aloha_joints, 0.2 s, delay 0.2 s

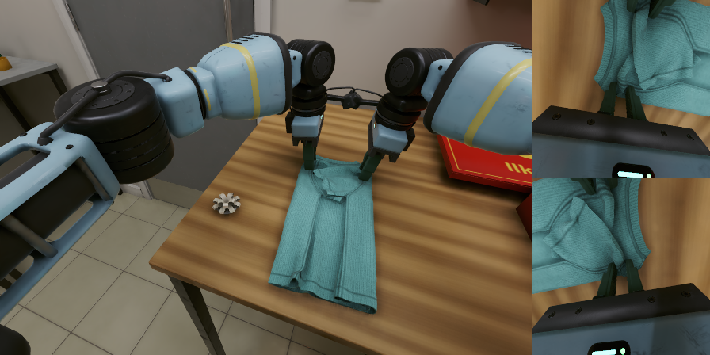R joints 133 5 -102 43 110 -84 -53, 672 -58 17, 0 13 -99, 100 1 0, 18. L joints 129 6 -92 44 101 -88 -51, 673 60 17, 0 -14 -99, -100 -1 0, 18. Torso joints 302. Base. Head 17 41. Camera 226 25 350, 72 22 -66, 30 -95 0
[2.252, 0.105, -1.604, 0.775, 1.763, -1.529, -0.889, 0.16, 2.319, 0.079, -1.787, 0.758, 1.927, -1.471, -0.924, 0.16, 0.302, 0.000, 0.000, 0.000, 0.302, 0.719]

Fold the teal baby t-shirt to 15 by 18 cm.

[2.250, 0.135, -1.603, 0.841, 1.758, -1.517, -0.854, 0.06, 2.319, 0.098, -1.787, 0.800, 1.924, -1.465, -0.902, 0.07, 0.302, 0.000, 0.000, 0.000, 0.301, 0.719]
